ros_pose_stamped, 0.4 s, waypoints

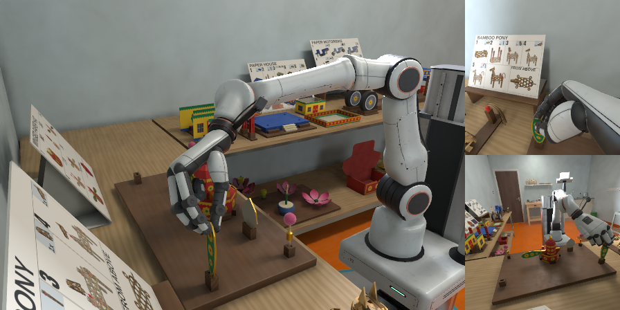R 706 -7 167, 12 56 -82, 99 -10 7, 0, tips 21 56 176, 33 76 177, 9 75 178, -14 57 85, -30 57 77. Base. Camera 985 511 542, -50 -78 -37, -84 54 0
pose: {position: {x: 0.7057, y: -0.0072, z: 0.1666}, orientation: {x: -0.701, y: -0.646, z: -0.245, w: 0.174}}
gripper: {position: 0.0000}
thumb: {thumb_x: 0.0214, thumb_y: 0.0562, thumb_z: 0.1759}
index: {index_x: 0.0333, index_y: 0.0760, index_z: 0.1774}
middle: {middle_x: 0.0089, middle_y: 0.0746, middle_z: 0.1775}
ring: {ring_x: -0.0138, ring_y: 0.0573, ring_z: 0.0853}
little: {little_x: -0.0301, little_y: 0.0568, little_z: 0.0770}
base: {forward: 0.0000, left: 0.0000, turn_left: 0.000}

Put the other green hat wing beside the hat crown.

pose: {position: {x: 0.7057, y: -0.0068, z: 0.1729}, orientation: {x: -0.701, y: -0.646, z: -0.246, w: 0.174}}
gripper: {position: 0.0002}
thumb: {thumb_x: 0.0233, thumb_y: 0.0736, thumb_z: 0.1697}
index: {index_x: 0.0316, index_y: 0.0683, index_z: 0.1746}
middle: {middle_x: 0.0081, middle_y: 0.0662, middle_z: 0.1736}
ring: {ring_x: -0.0137, ring_y: 0.0585, ring_z: 0.0807}
little: {little_x: -0.0300, little_y: 0.0577, little_z: 0.0744}
base: {forward: -0.0002, left: 0.0000, turn_left: 0.000}
